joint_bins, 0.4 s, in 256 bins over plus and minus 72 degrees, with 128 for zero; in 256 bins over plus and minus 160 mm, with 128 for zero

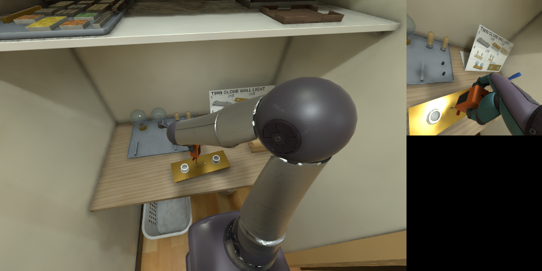R joints -6 12 27 120 -55 50 109, 444 113 1053, 1 3 -100, 77 -64 -1, 36, tips 12 21 124, 24 71 125, 7 73 125, -10 43 56, -22 42 51. Torso joints 730. Base. Camera 18 142 1613, 65 -10 -75, -15 -99 0

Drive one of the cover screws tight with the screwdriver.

128 128 128 128 128 128 128 55 130 128 127 128 129 128 128 128 128 128 128 128 128 128 128 128 128 128 128
